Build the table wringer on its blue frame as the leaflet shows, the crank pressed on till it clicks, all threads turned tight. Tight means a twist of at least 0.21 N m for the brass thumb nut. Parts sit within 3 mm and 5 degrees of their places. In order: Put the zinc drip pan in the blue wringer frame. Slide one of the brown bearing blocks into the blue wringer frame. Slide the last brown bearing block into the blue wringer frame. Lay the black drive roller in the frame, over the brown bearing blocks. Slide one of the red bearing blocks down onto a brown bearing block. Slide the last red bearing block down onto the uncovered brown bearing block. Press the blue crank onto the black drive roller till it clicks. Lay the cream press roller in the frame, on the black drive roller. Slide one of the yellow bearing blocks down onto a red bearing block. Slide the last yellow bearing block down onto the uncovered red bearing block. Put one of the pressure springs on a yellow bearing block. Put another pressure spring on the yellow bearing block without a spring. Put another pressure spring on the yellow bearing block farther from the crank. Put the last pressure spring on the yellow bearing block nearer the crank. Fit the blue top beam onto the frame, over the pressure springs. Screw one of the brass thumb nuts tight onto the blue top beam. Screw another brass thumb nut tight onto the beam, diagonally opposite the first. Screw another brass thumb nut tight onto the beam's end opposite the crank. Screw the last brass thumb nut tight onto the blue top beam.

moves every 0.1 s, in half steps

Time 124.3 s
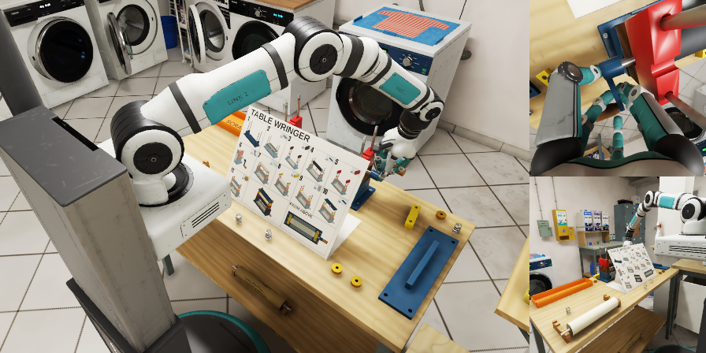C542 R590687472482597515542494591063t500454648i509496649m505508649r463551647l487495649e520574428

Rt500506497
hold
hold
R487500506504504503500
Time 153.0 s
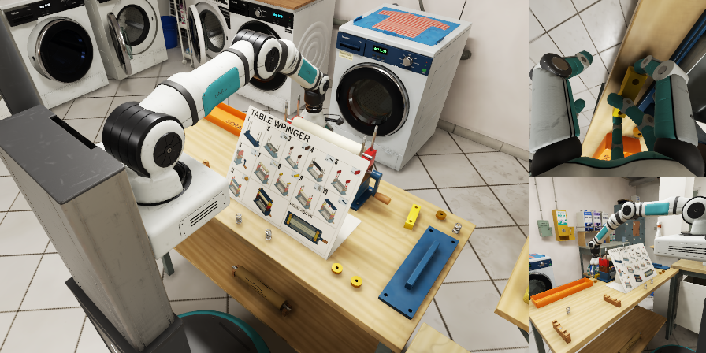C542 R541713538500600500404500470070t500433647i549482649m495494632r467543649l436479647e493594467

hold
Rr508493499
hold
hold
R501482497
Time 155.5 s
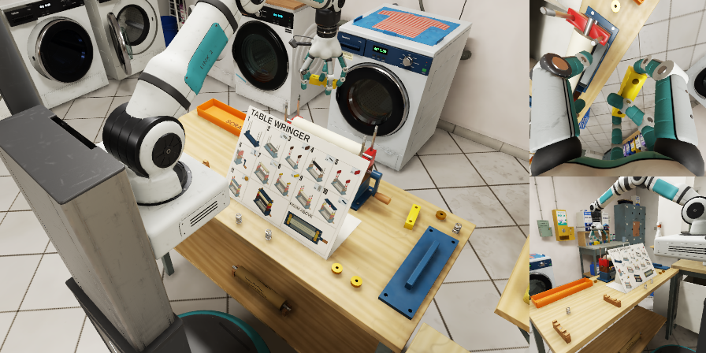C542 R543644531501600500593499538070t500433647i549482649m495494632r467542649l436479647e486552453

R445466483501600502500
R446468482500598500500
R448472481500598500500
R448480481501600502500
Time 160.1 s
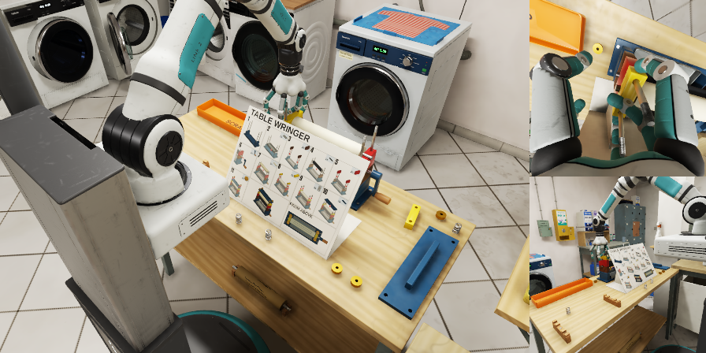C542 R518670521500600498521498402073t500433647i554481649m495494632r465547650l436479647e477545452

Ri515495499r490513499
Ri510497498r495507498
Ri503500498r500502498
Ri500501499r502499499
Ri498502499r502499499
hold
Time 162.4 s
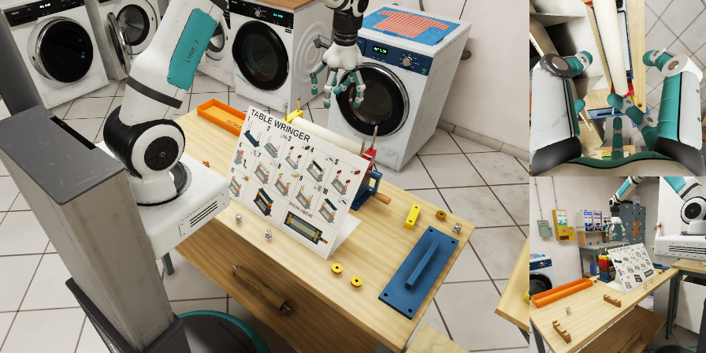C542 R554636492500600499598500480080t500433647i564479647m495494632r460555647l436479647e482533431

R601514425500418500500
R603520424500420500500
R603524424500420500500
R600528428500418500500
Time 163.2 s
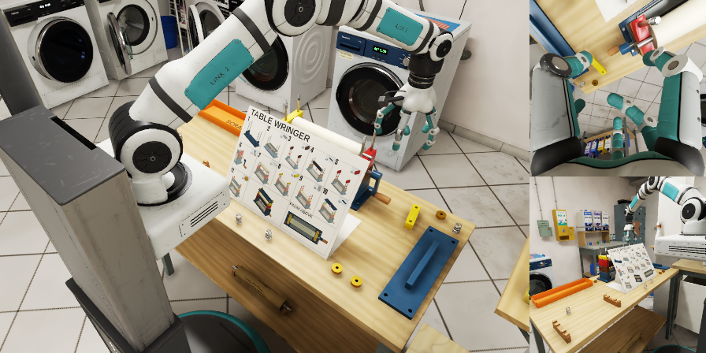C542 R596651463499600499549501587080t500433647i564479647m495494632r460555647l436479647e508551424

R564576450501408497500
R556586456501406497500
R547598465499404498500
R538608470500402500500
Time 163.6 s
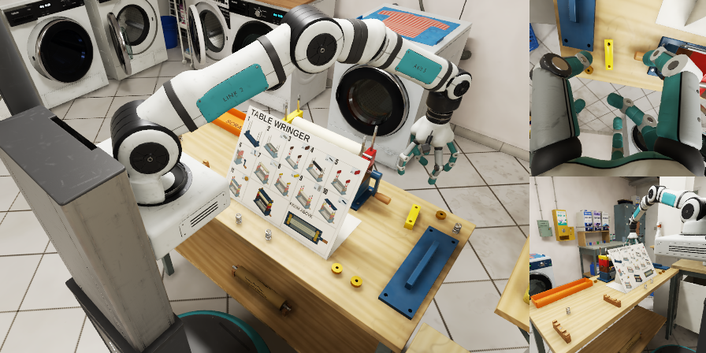C542 R609672453499600499480500598080t500433647i564479647m495494632r460555647l436479647e519567422

R530614476502404499500
R521612480501410497500
R515598486501422497500
R513578489501436497500
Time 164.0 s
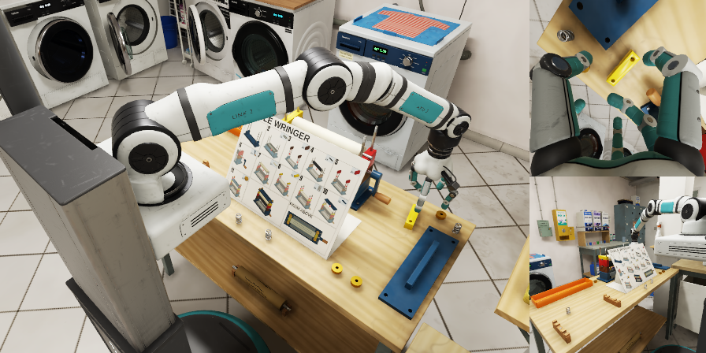C542 R614695449499600500426499567080t500433647i564479647m495494632r460555647l436479647e526586421

R508554494501454497500
R504534496499472498500
R501514497500488500500
hold
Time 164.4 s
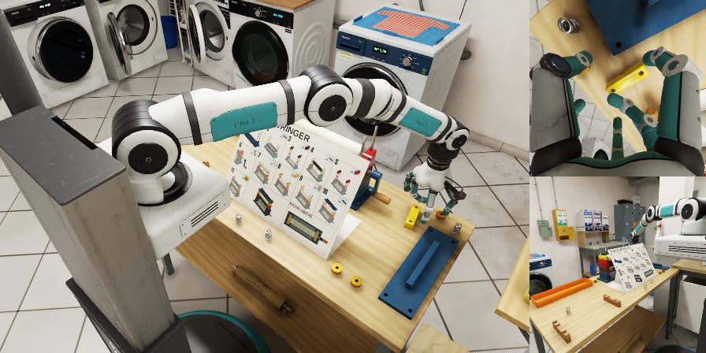C542 R615702448499600500415499552080t500433647i564479647m495494632r460555647l436479647e527596421

hold
hold
hold
R496496502
R495496503
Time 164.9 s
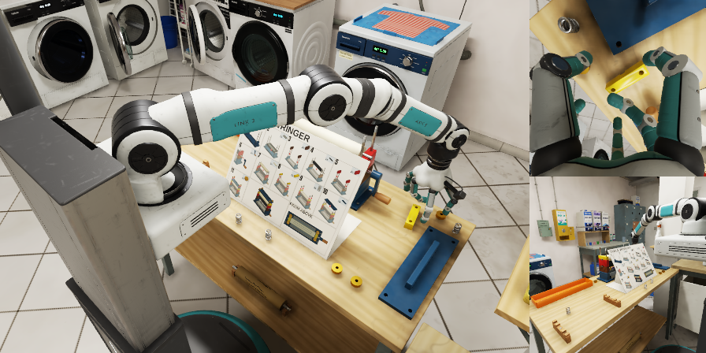C542 R615701449500600500415500553080t500433647i564479647m495494632r460555647l436479647e527595421

hold
hold
Rt500503500m504505504
Rt500507500i497501500m526535516r502498500l503501500
Rt500507500i494502500m537551515r504495500l507502500
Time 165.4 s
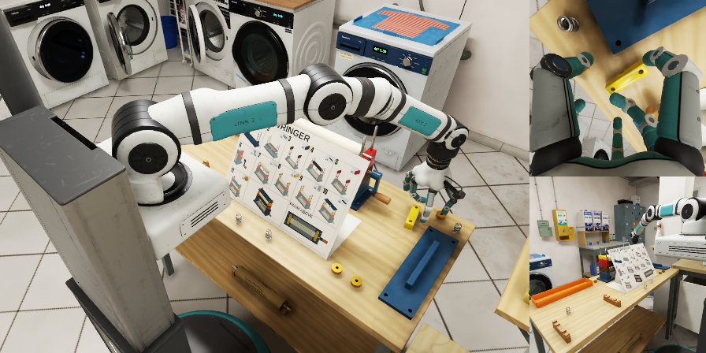C542 R615701449500600500415500553076t500434647i564479647m497496634r460555647l436479647e527595421

Rt500506500i491503500r506492500l509503500
Rt500505500i496501500r506492500l504501500
Rt500504500i496502500m507510499r502497500l504502500
Rt500501500i499501500m502502499l501501500
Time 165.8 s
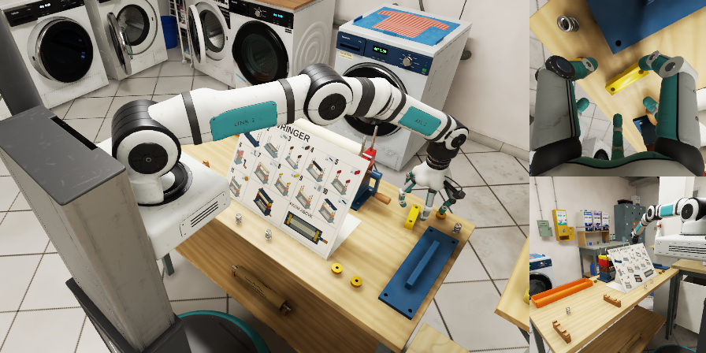C542 R615701449500600500415500553097t500443647i557481647m532544647r466547647l443482647e527595421

Rt500506499i491503499m495493498r505494499l509503499
Rt500501500i498500500m501501500r501498500l502500500
Ri499500500l501500500
hold
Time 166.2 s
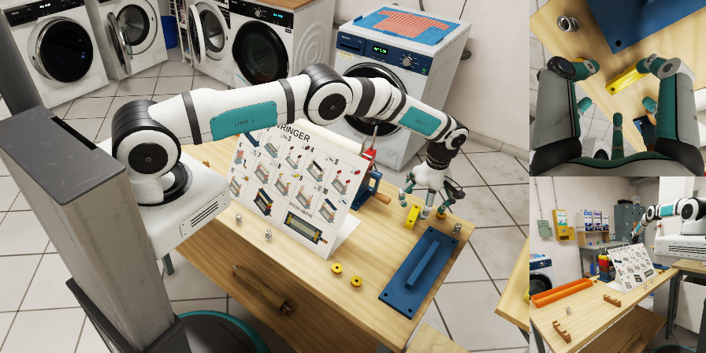C542 R615701449500600500415500553093t500445647i553483647m532543647r468544647l448483647e527595421

hold
hold
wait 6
R497502499
R496512497
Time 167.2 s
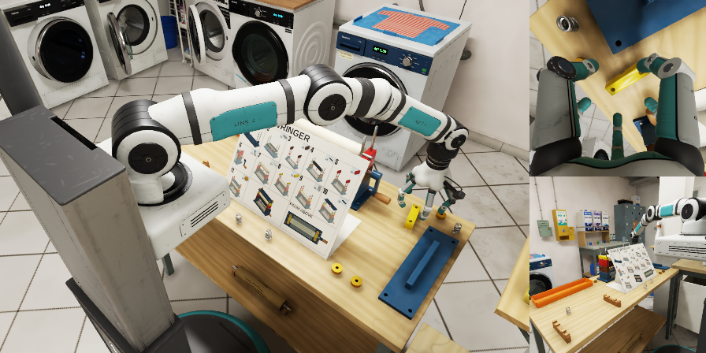C542 R615701449500600500415500553095t500444647i553483647m533545647r467545647l447483647e527595421

R496518497
R497518499499498498500
R497516499
R497516499500500500500
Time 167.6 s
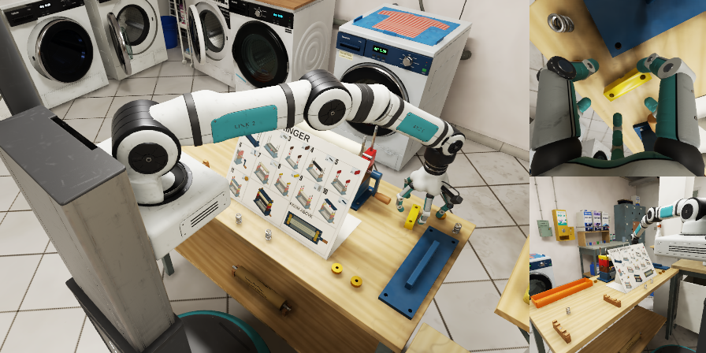C542 R615706448500600500415500552095t500444647i553483647m533545647r467545647l447483647e527598421

R497516499
R497516499
R497516499
R497516499
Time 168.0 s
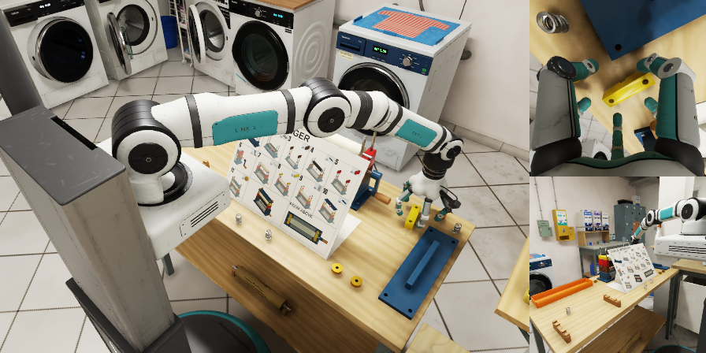C542 R615710448500600500415500552095t500444647i553483647m533545647r467545647l447483647e527602421

R497516499
R497516499
R497510499
hold
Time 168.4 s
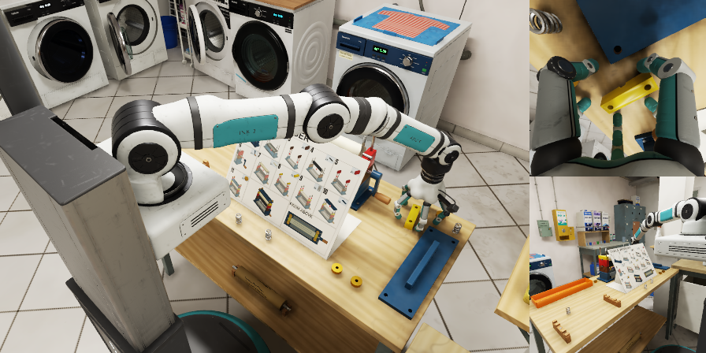C542 R615714448500600500415500552095t500444647i553483647m533545647r467545647l447483647e527606421

hold
Rt500501500i499500500m499499500r501500500l501500500
Rt500504500i496501500m497497500r503497500l504501500
Rt500505500i495502500m497496500r503496500l505502500
Rt500505500i495502500m497496500r503496500l505502500
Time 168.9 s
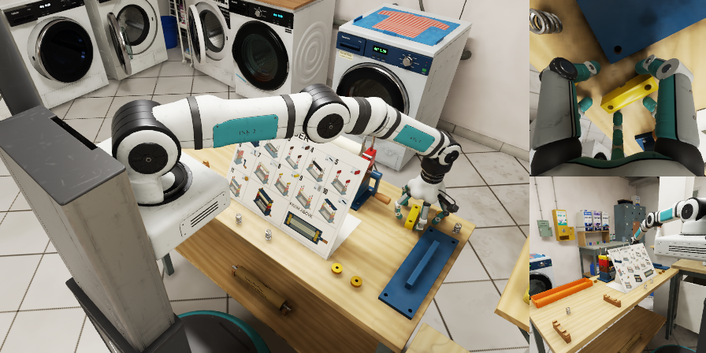C542 R615714448500600500415500552088t500448647i550484647m531542647r470542647l450484647e527606421

Rt500505500i495502500m497496500r503496500l505502500
Rt500505500i495502500m497496500r503496500l505502500
Rt500506500i495502500m497495500r503495500l505502500
Rt500506500i495502500m497495500r503495500l505502500
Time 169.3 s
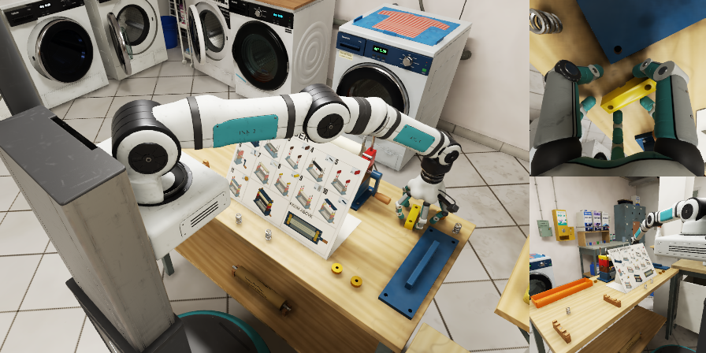C542 R615714448500600500415500552076t500454647i544486647m527538647r473537647l456486647e527606421

Rt500506500i495501500m497495500r503495500l505501500
Rt500506500i495501500m496495500r504495500l505501500
Rt500506500i495501500m496495500r504495500l505501500
Rt500506500i495502500m496495500r504495500l505502500
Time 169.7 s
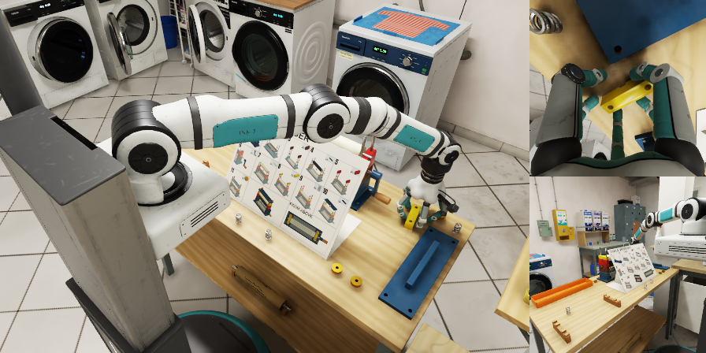C542 R615714448500600500415500552062t500462647i539487647m523532647r477532647l462487647e527606421

Rt500506500i495502500m496495500r504495500l505502500
Rt500506500i495502500m496495500r504495500l505502500
Rt500506500i495502500m496495500r504495500l505502500
Rt500506500i495502500m496495500r504495500l505502500
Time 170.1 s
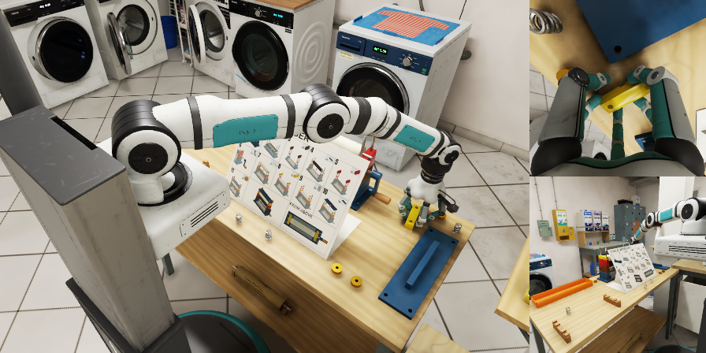C542 R615714448500600500415500552049t500470647i534489647m519527647r481527647l466489647e527606421

Rt500506499i495502499m499499499r501499499l506502499
Rt500506500i494502500l506502500
Rt500505500i494502500l506503500
Rt500505500i494502499l506503499
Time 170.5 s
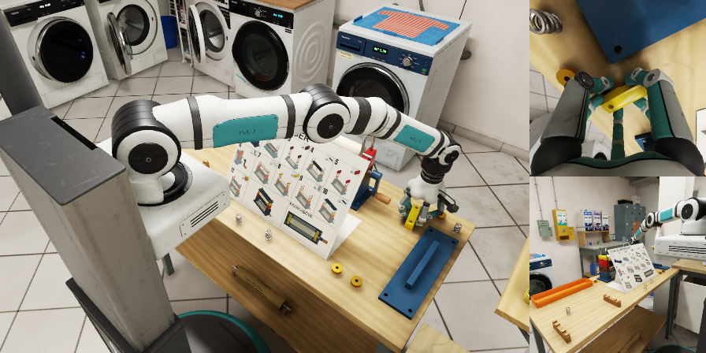C542 R615714448500600500415500552044t500476647i529490647m519528647r481528647l471490648e527606421

Rt500505500i494503499l507503499
Rt500505500i494503499m500499500r500499500l507503499
Rt500505500i494503500
Rt500505500i494503500l506503500
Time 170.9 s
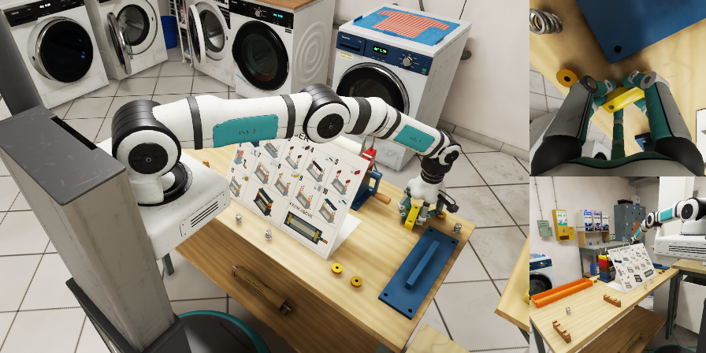C542 R615714448500600500415500552041t500483647i524491648m520528647r481528647l476491647e527606421

Rt500505500i494503499l506503499
Rt500505500i493504499l507504499
Rt500505500i493504499l507504499
Rt500505500i493504499l507504499
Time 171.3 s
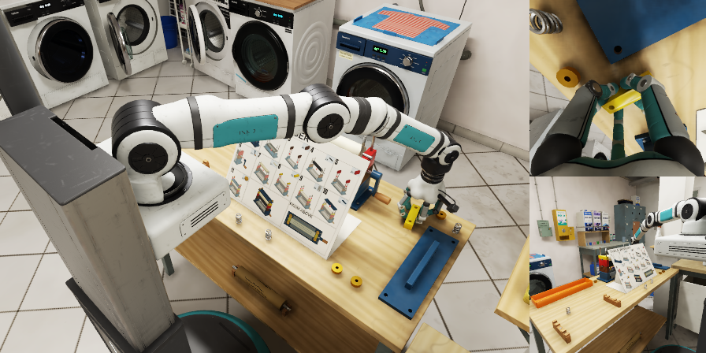C542 R615714448500600500415500552038t500488647i520492648m519529647r481529647l480492648e527606421

Rt500505499i492504498l508504498
Rt500506499i492504498l508504498
Rt500505500i492504498l508504498
Rt500499500i493504498l507504498
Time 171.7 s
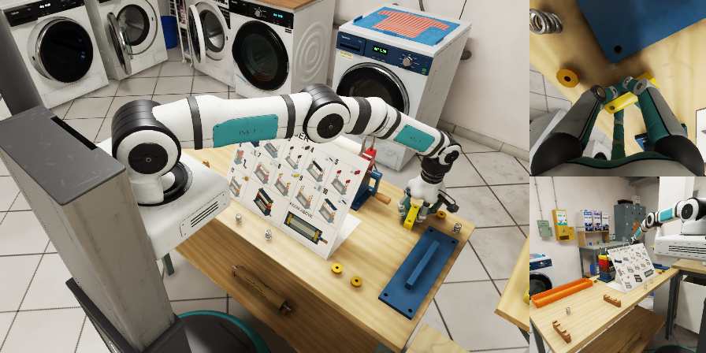C542 R615714448500600500415500552036t500493647i514493648m520530648r481530648l486493648e527606421

Ri493504498l508505498
Ri492504498l508505498
Ri492505498l509505499
Ri490505500l510505500
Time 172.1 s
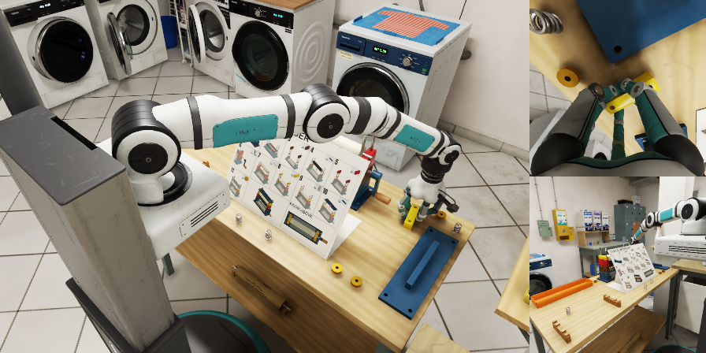C542 R615714448500600500415500552037t500492646i513494649m520530648r481530648l488494650e527606421

Rt500502499i490506498m498494498r501494498l511506497
Rt500508496i485507489m493487495r507487495l516508488
Rt500514491i477510480m488480490r512480490l524511479
Rt500515490i474511478m486477488r514477488l527511476
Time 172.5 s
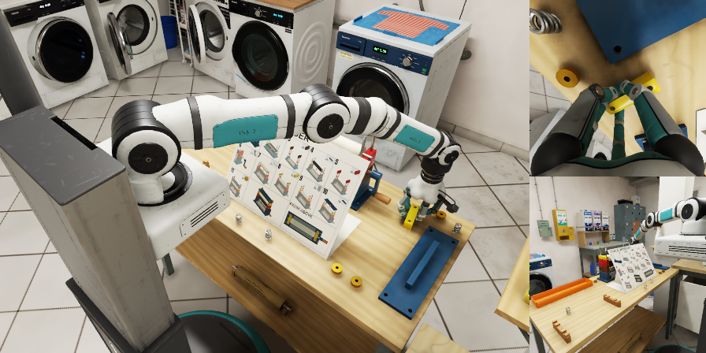C542 R615714448500600500415500552034t500495645i510495649m518529647r483530647l490495650e527606421

Ri475510480l526510478
R497484499i476509482r512476489l525509481
R496466497500502500500
R494446487500514500500
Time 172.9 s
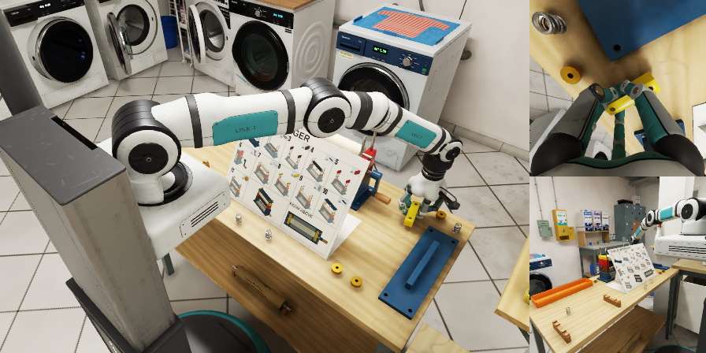C542 R615710448500600500416500554033t500495644i510495648m518530647r483530647l490495649e527603421

R485434474500528500500i477509483
R470440466500534500500
R455458464500532500500m488477488r511476488l524508482
R454478470500524500500
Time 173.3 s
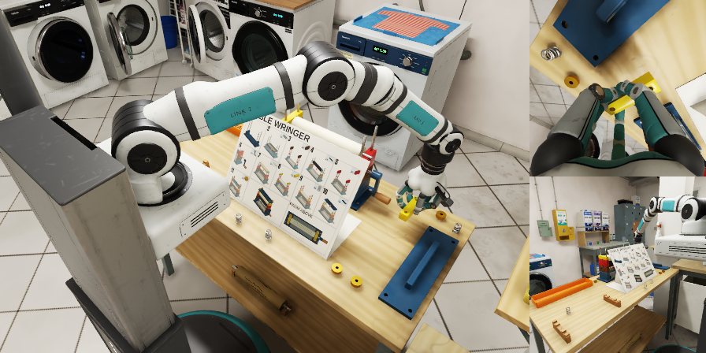C542 R608699441500600500431500572033t500495644i510495648m518529646r483530647l490495649e526582418

R461490479500512500500
R463500485i477509483
R464504487
R455514482498490501500r511476488
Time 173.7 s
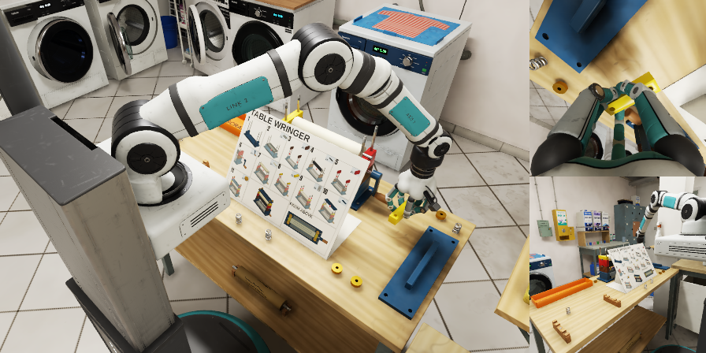C542 R600700438500600500432500573033t500495644i510495648m517529646r483529646l490495649e523573417

R445526478498476501500m489477489l523509483
R448542481501466502500
R464550487500460500500
R480548492500470500500m489476488
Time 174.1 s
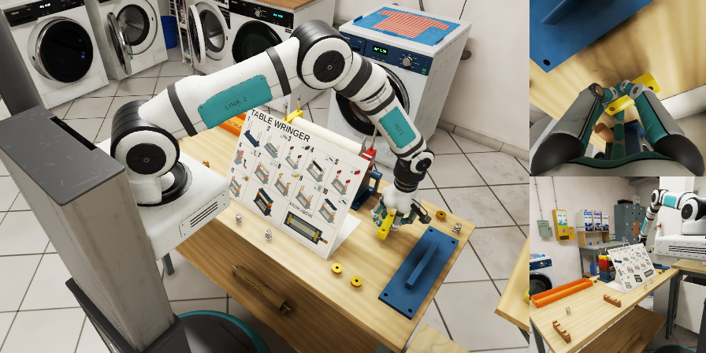C542 R591708434500600500418500557033t500495644i510495648m517529646r483529646l490495649e523572416

R492536497
R497520499
R497506499i477509484r510475488l523509484
hold
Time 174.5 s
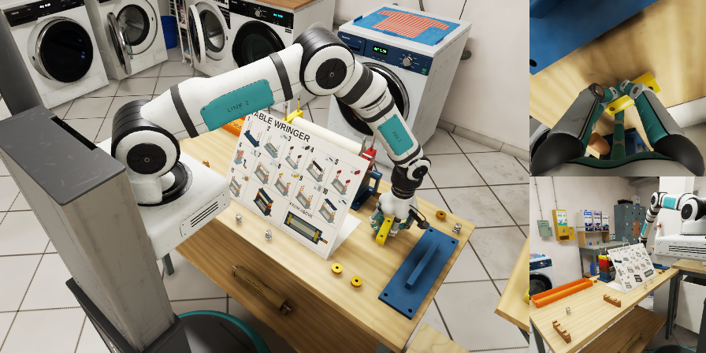C542 R590714434500600500415500552033t500495644i510495648m518529646r482529646l490495649e524575416

Rt500513492
R498498501t500512493i480508486m489479490r511479490l520508486
Rt500505497i490504494m495490496r505490496l510504494
Rt500500499i501500500m500500501r500500501l500501500
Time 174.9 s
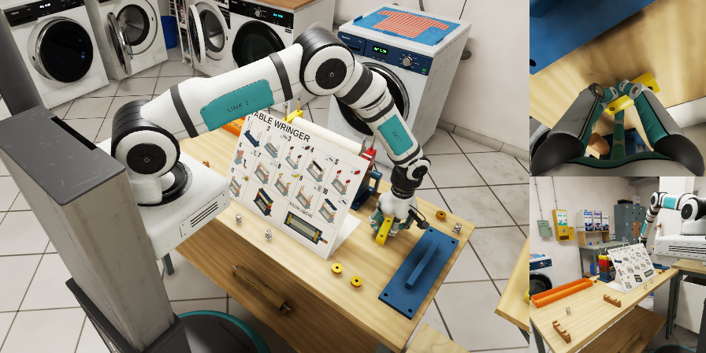C542 R590714434500600500415500552034t500494645i509494648m518529646r482530647l489494649e524575416

Rt500499500i502500500m500501500r499500500l499500500
Rm500501500
Rt500499500i501501500m500500499r500499499l500500499
Rt500498500i502501500m501500499r499500499l499500499
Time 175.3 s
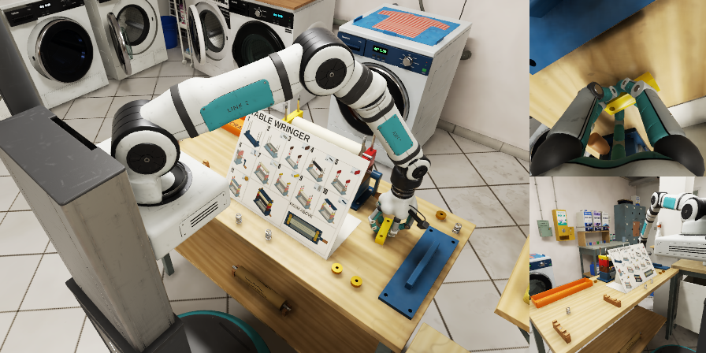C542 R590714434500600500415500552037t500493645i512493649m518532647r481531647l487493650e524575416

Rt500493500i505500499m504503499r496503499l496499498
Rt500485502i510499499m508506500r493506500l491499498
Rt500481502i514497498m510508500r490508500l486497498
Rt500482502i515496499m509508500r492508500l484497499
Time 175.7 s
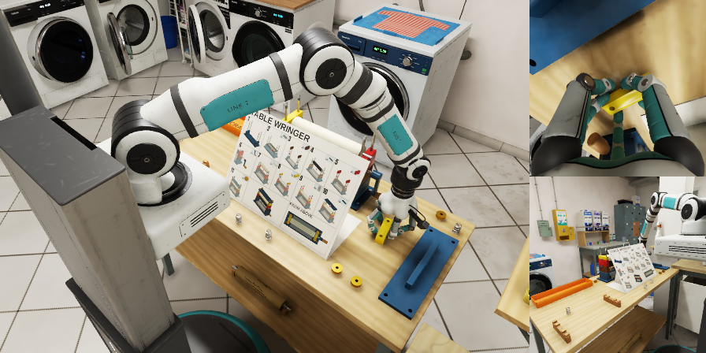C542 R590714434500600500415500552061t500476646i523492647m526538646r473538647l478492647e524575416

Rt500485500i514496499m507508500r493508500l485496499
Rt500487500i513497500m507509500r494508500l487496500
Rt500488500i512497500m507509500r493509500l488496500
Rt500488500i511497500m507509500r493510500l489497500
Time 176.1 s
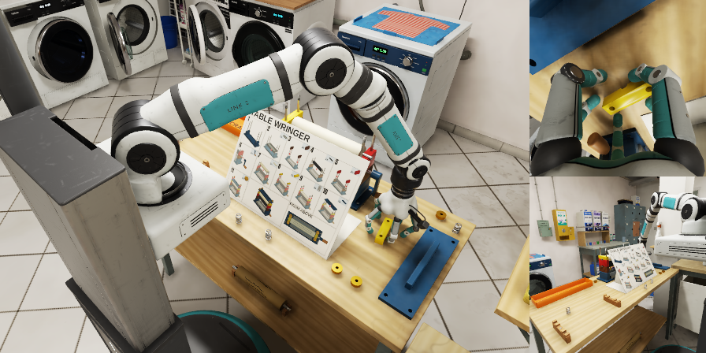C542 R590714434500600500415500552089t500460646i538488647m535548646r466547647l462487647e524575416

Rt500488500i511496500m507509500r493510500l489497500
Rt500489500i511496500m507510500r493510500l489497500
Rt500489500i511496500m507510500r493509500l489496500
Rt500489500i512496500m507510500r493509500l488496500
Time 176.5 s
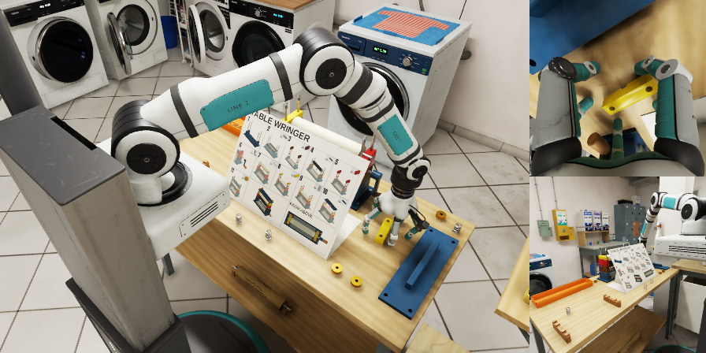C542 R590714434500600500415500552118t500446646i551483647m543559647r457559647l449483647e524575416

Rt500490500i510497500m506508500r494508500l490497500
Rm503504500r497504500
R499486498m500501500r499501500
R499470498m499498500r501499500
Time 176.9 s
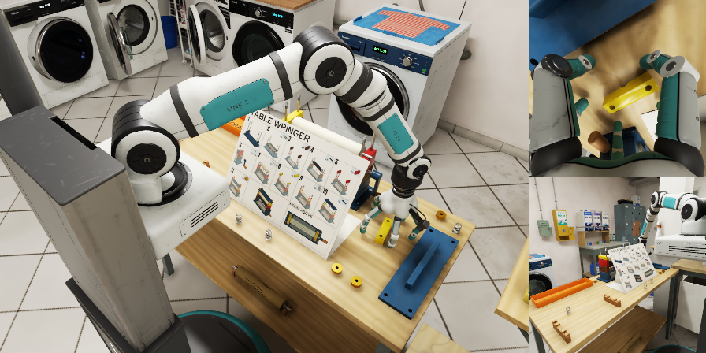C542 R590713434500600500415500552132t500438646i559481647m547565647r453564647l441481647e524575416

R497452499500506500500m498498500r501498500
R497440499500516500500m498498500r502498500
R497446499500534500500m498498500r502498500
R498460496500550500500m499498500r502497500
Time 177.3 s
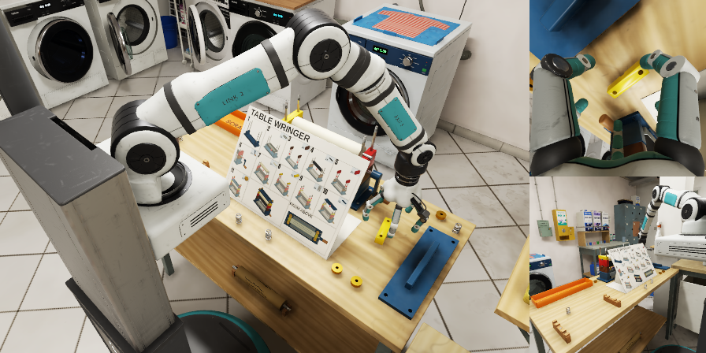C542 R590701434500600500426500567128t500437646i559481647m545562647r455562647l441481647e521567415

R498480492500558500500m499497500
R500492487500558500500m498497500r502497500
R500502487500546500500m498497500
R501504488500534500500r502497500
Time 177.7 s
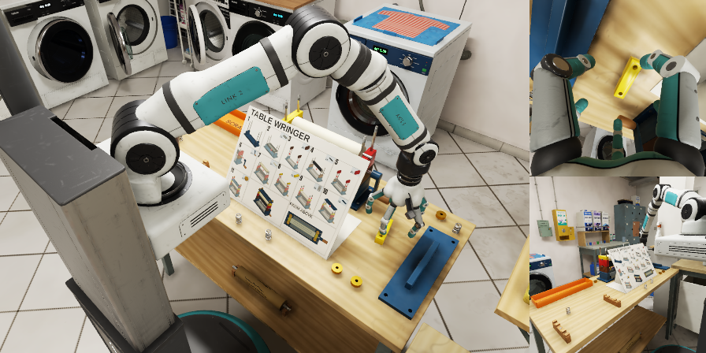C542 R591700431500600500457500590123t500437646i559481647m543559647r457559647l441481647e520565414

R498504492500518500500m498498500
R498500496500506500500m498498500r502497500
R497498499m498497500
Rm498497500r502497500
Rm498497500
Rr502497500
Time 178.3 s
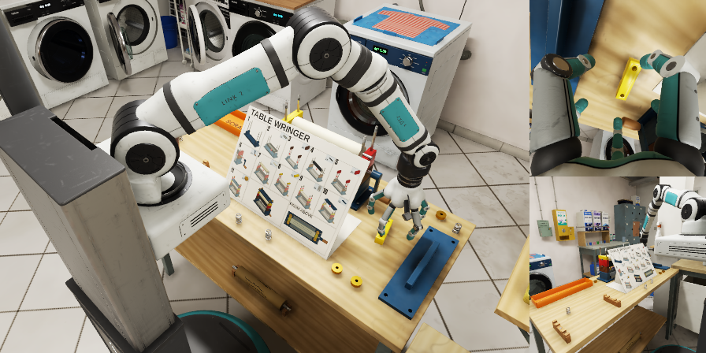C542 R591701431500600500462500592116t500437646i559481647m540555647r460555647l441481647e521565414

Rm498498500
R496508500m498497500r502497500
R494522501m498497500
R494536501m498497500r502497500
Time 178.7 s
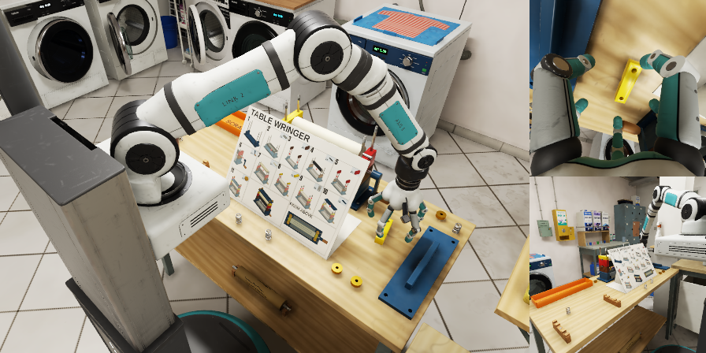C542 R590704431500600500462500592112t500437646i559481647m538552647r462552647l441481647e521567414

R496546500
R496544500
R497532499
R497516499
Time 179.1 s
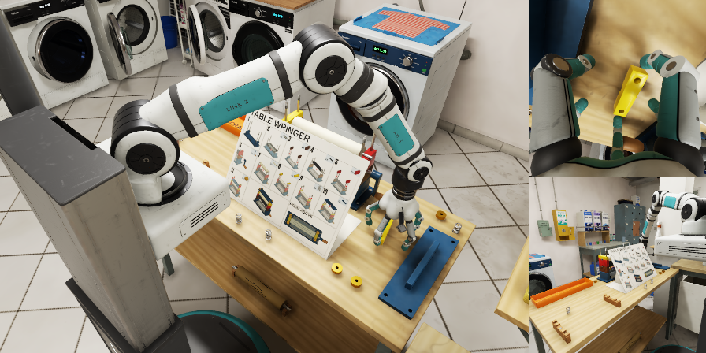C542 R590713431500600500462500592109t500437646i559481647m537551647r463551647l441481647e524573415

R497506499
hold
hold
Ri495502500r502497500
Ri489504501r507490501
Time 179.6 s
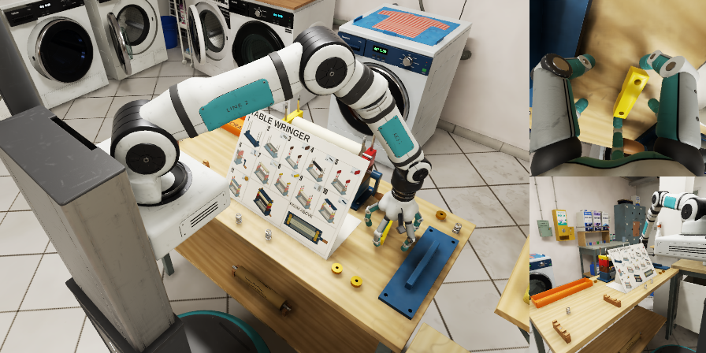C542 R590713431500600500462500592108t500437646i557481647m537551647r464549647l441481647e524574415

Ri490503501r506492501
R497498499i491503501r506492501
Ri491503501r506492501
Ri490504501r507492501
Ri490505500r508492500
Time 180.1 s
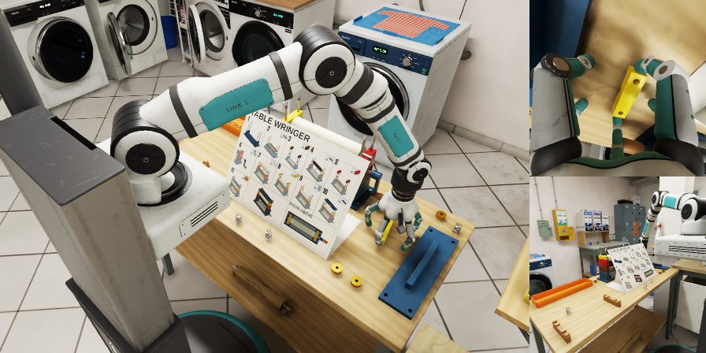C542 R590713431500600500462500592103t500437646i550483649m537551647r468543649l441481647e524574415

hold
hold
R497482499
R500460500500502500500
